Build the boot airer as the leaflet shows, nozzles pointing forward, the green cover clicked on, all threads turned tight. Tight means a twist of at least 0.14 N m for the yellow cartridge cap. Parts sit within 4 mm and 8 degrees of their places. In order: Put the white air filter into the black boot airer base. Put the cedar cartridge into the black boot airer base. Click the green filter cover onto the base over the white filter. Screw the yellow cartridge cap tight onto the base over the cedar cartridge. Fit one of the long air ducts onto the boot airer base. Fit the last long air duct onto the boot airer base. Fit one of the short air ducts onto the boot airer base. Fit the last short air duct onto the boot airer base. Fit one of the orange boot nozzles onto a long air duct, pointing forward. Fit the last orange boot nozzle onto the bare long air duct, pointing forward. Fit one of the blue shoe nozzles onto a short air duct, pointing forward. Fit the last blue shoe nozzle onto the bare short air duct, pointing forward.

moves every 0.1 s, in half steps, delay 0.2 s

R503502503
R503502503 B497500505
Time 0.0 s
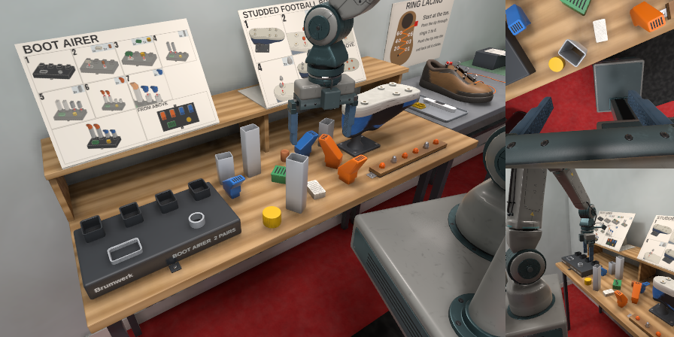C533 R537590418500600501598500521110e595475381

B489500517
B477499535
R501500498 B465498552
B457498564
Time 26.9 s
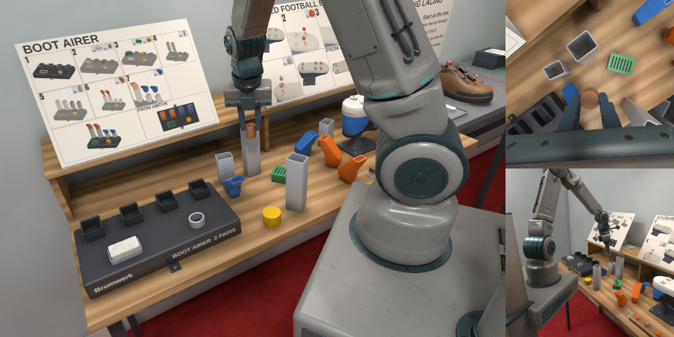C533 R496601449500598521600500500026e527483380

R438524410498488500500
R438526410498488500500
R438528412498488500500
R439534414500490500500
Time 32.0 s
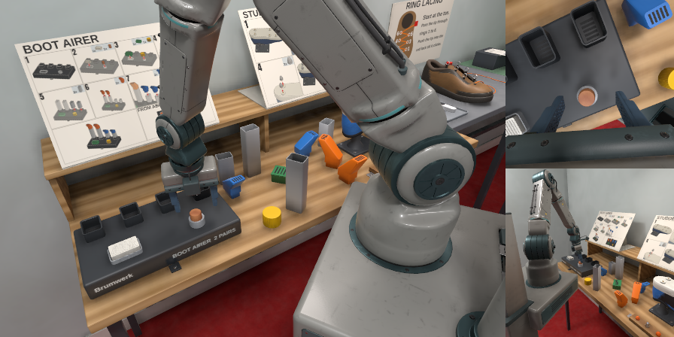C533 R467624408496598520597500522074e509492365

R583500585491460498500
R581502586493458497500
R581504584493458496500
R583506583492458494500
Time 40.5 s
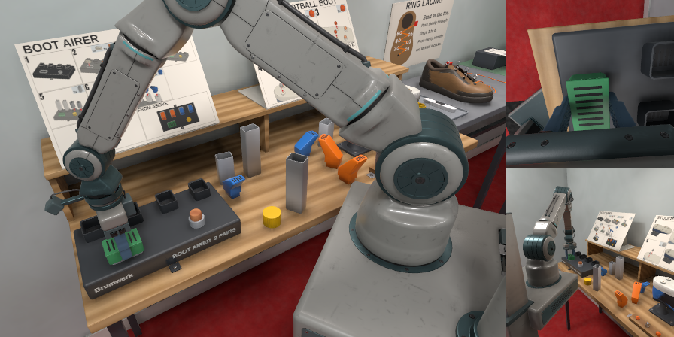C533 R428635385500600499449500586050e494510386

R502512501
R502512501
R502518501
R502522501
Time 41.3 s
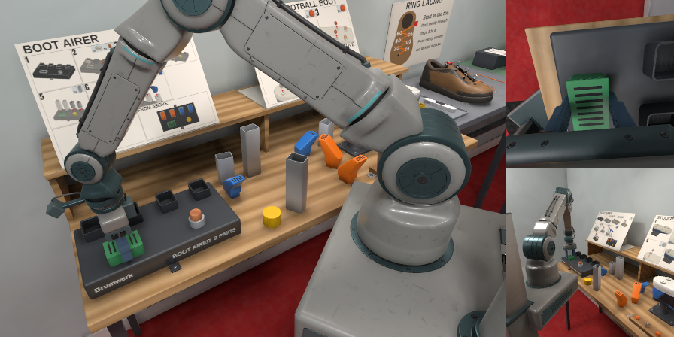C533 R428636385500600500449500586050e493512386

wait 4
R502498501
R502494501
R502492501
R504500501
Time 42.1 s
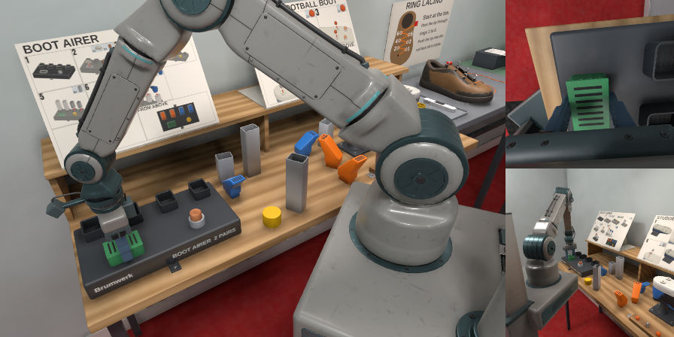C533 R428636385500600500449500586050e493511386

hold
hold
hold
hold
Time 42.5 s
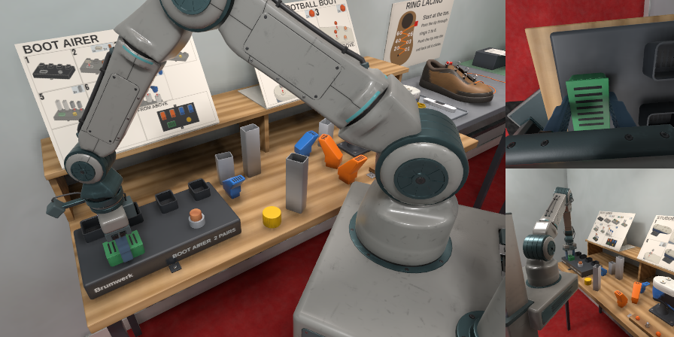C533 R428636385500600500449500586050e493511386

hold
R502500501500500500512
hold
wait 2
R504498501
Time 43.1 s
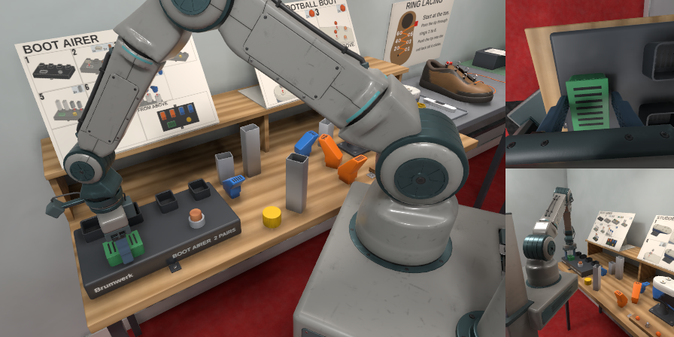C533 R428636385500600500449500586062e493511386

R504478501
R504458501
R511448504
R523454509498504500509
R550464521498508500500
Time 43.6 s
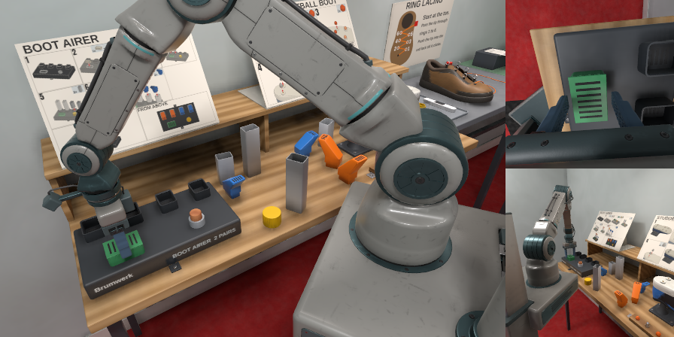C533 R428631385500600500449500586062e495509386

R579474533500514500500
R602482540500518500500
R609490545500520500500
R609496547500520500500
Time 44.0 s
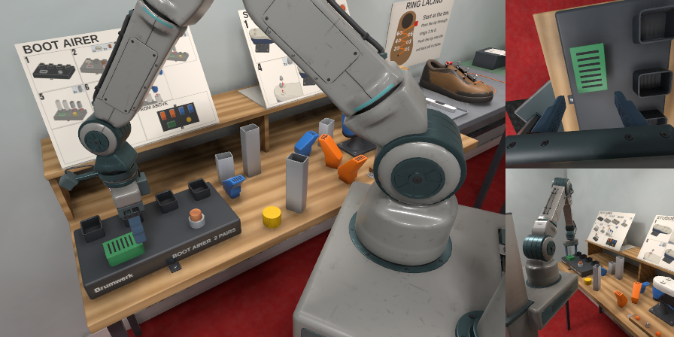C533 R442623390499600500457500590071e506498388

R609498547500520500500
R611500544500518500500
R611500544500518498500
R609502545500520498500
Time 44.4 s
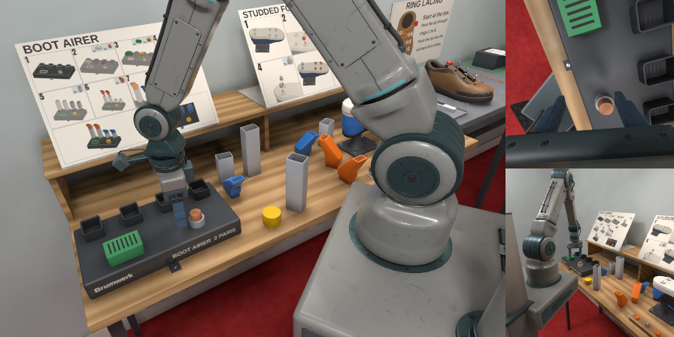C533 R464622399499600500470500595071e518490390

R609502547500520500500
R609504547500520500500
R609506547500520500500
R609516545500518498500
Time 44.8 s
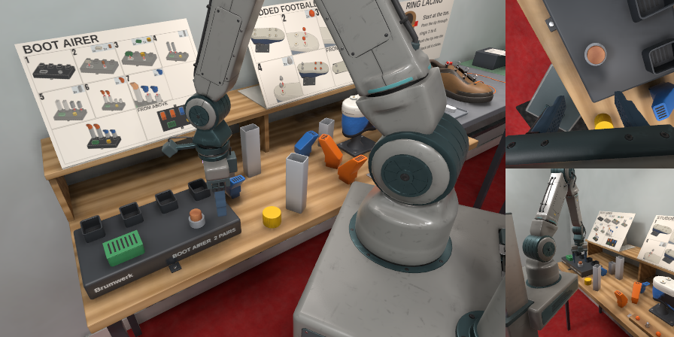C533 R483622407499600500482500598071e526486392

R605526544500518498500
R589540537500516500500
R566552528500512500500
R539558518
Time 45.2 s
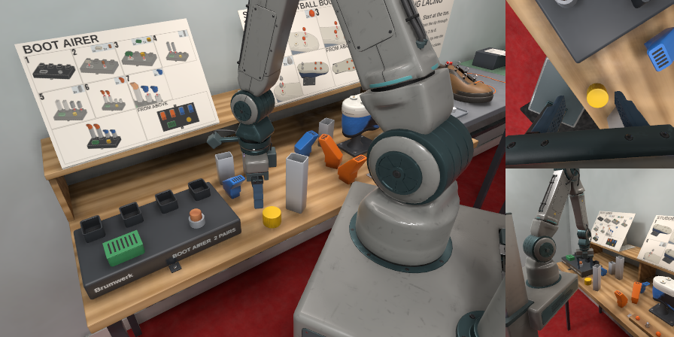C533 R506627416499600500496500600071e535485400

R518554508
R507534503500500500500
hold
hold
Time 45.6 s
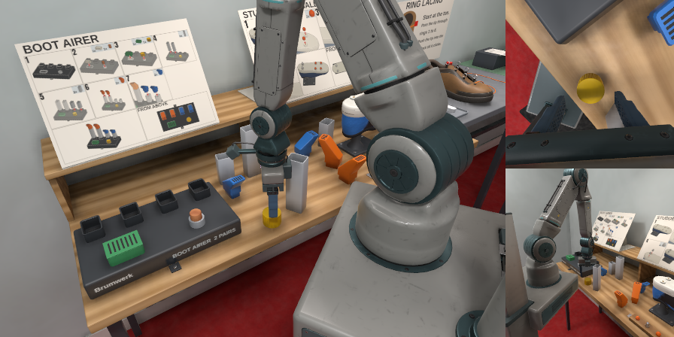C533 R511636417499600500498500600071e531491407

hold
hold
R501518504
R497532507498500499500
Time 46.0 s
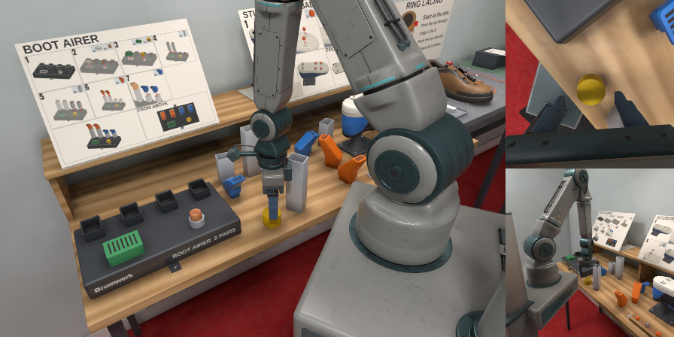C533 R510637417499600500499500600071e529492408

R497540507
R499538504
R504538501
R502536501
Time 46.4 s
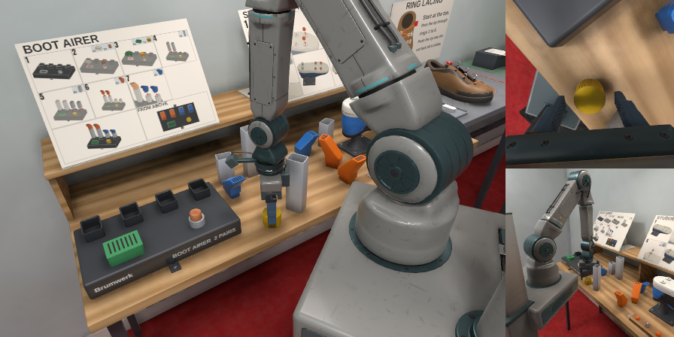C533 R510644418500600499499501600071e524498413

R503524503
hold
hold
hold
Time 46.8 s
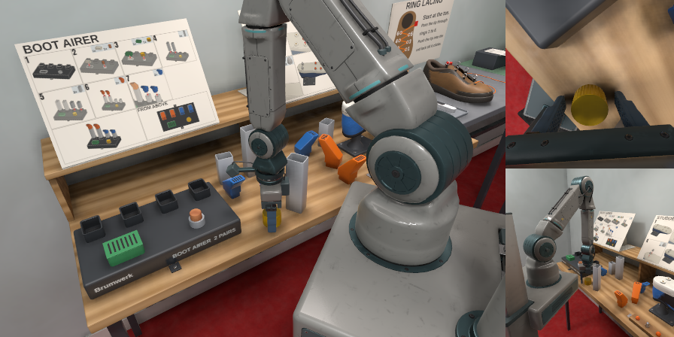C533 R510648418500600499499501600071e520502415

hold
R504502501500500500462
hold
hold
hold
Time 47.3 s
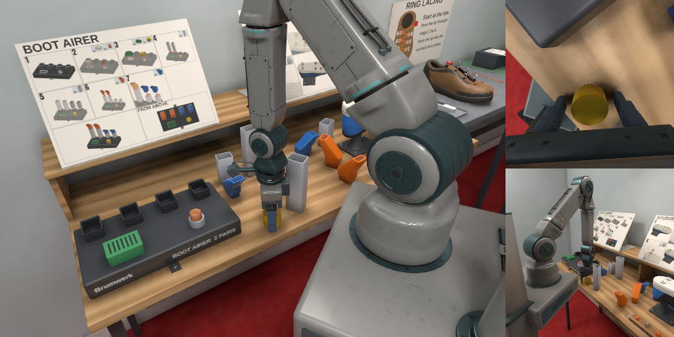C533 R510648418500600499499501600054e520502415

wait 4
R502478501
R499454502
R487430497500492500500
R472422492500482500500
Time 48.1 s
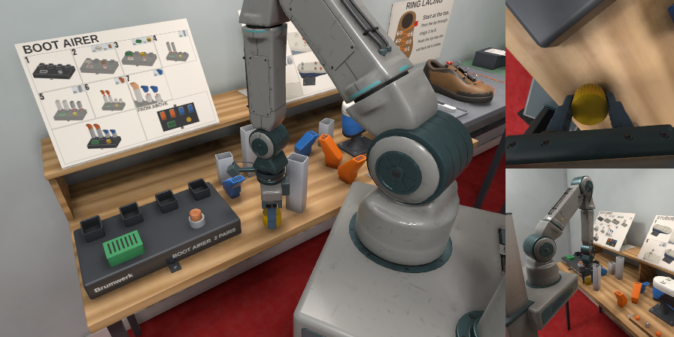C533 R509645418500600500499500600046e523498412

R452430489500470500500
R439446485500464500500
R432462483500462500500
R430470483500460500500
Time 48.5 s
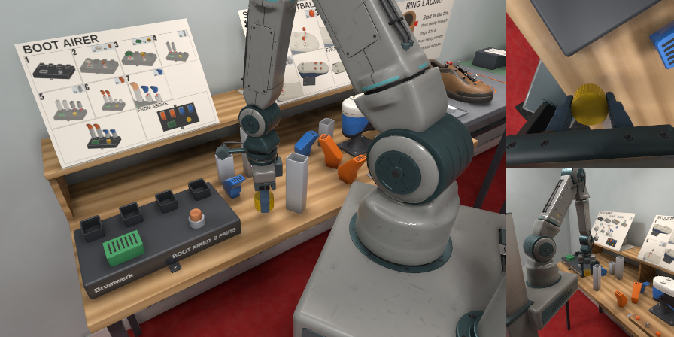C533 R504632416500600500487500599046e530489404

R430472483498460500500
R430472483498460500500
R432472483500460502500
R432474483500460502500
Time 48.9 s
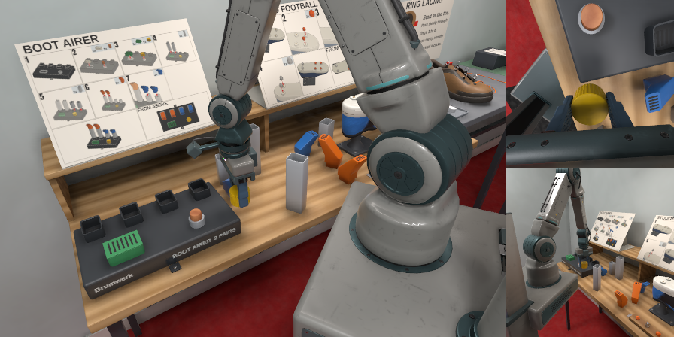C533 R489625413501600500460500592046e529487399

R430476483500460502500
R433480485498462500500
R443494486500468500500
R458510489500476500500
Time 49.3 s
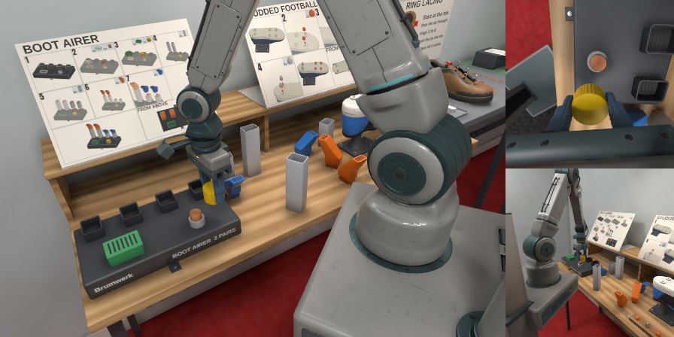C533 R473619408500600501434500575046e526488398

R476530495500486502500
R492538500
R502530501
R504512501500500500500
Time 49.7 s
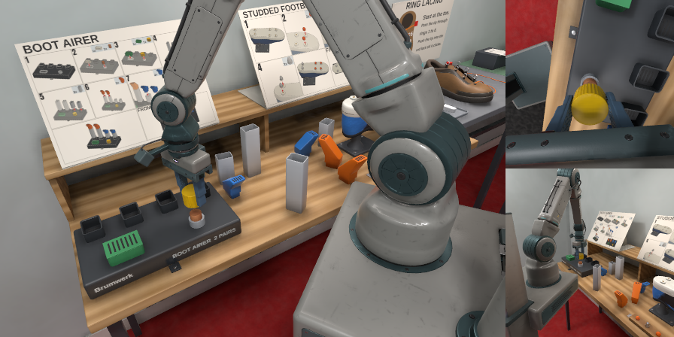C533 R465622406500600501423500564046e520492399

hold
hold
hold
R503504503498500500500
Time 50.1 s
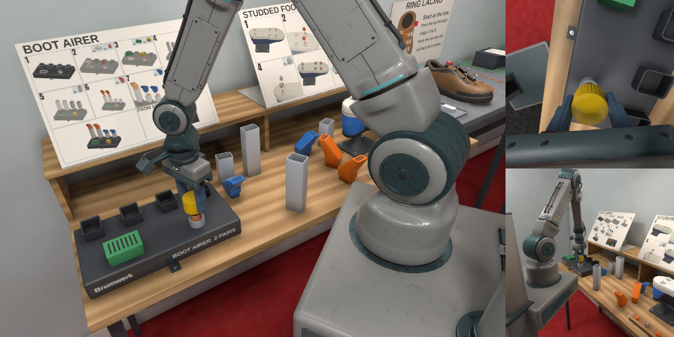C533 R465624406500600501423500564046e519493400

R504508501
R504512501
R504512499500500498500
R502512500
R502512501
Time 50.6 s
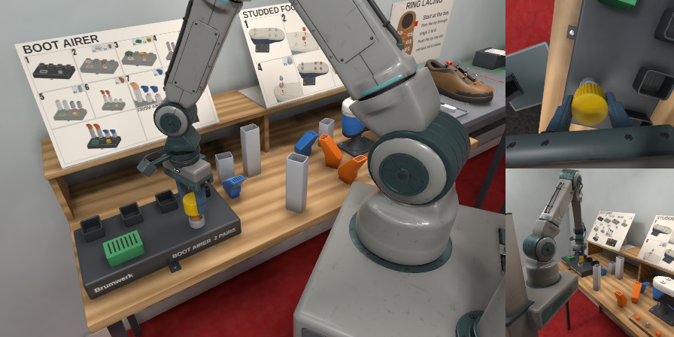C533 R465626406501600500423500564046e518494401

R503512503
R504512501
R502512501
R502512501
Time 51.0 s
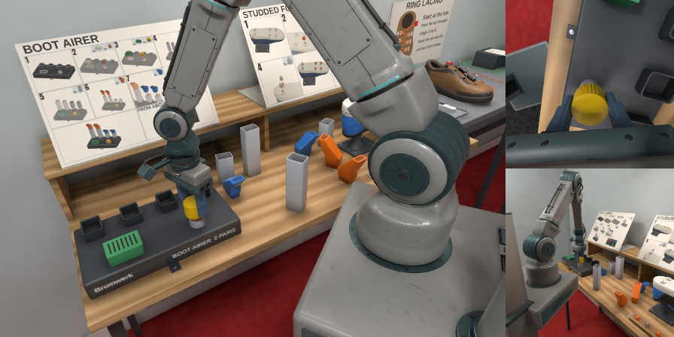C533 R465628406501600500423501564046e517495401

R502512501
R502512501
R504512501
R503512503
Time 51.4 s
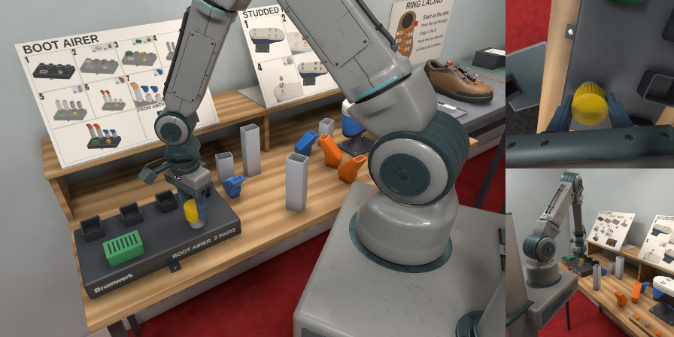C533 R465630406501600500423501564046e516496401

R504512501
R502512501
R502512501
R503512503
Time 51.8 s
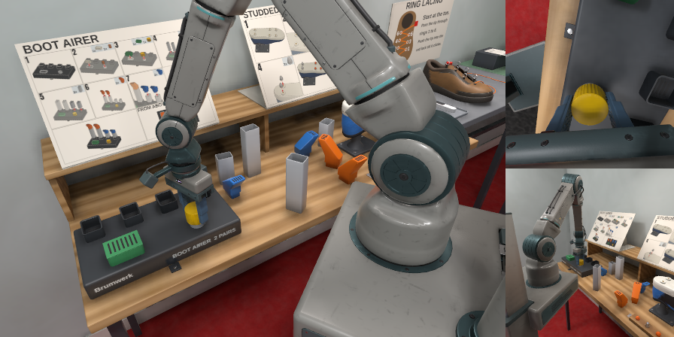C533 R465633406501600500423501564046e514498402

R502500501
hold
hold
hold
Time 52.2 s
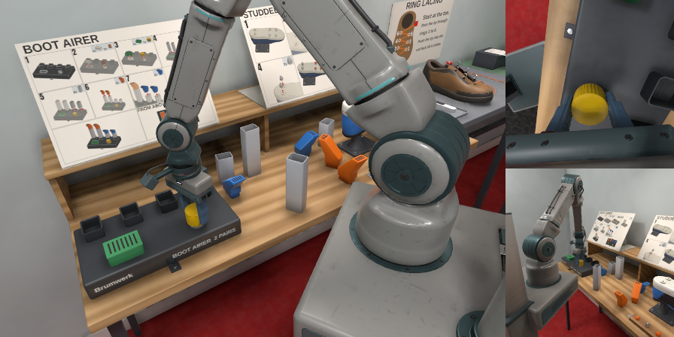C533 R465633406501600500423501564046e514498402

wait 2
R503500503498514500500
R503502503498552500500
R503504503500586500500
R502506501500600500500
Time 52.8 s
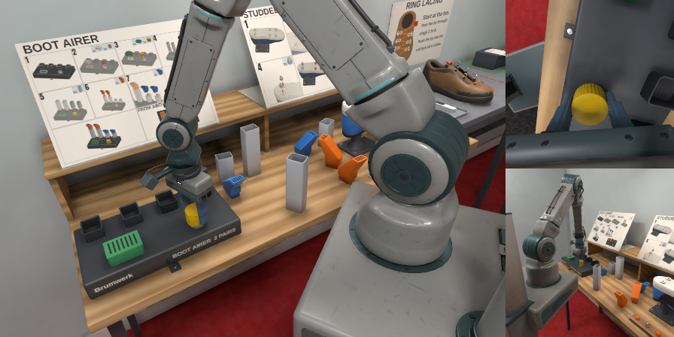C533 R465633406501600500428501569046e513498401

R502508501500602500500
R502506501500604502500
R502506501500604502500
R502504501502604500500
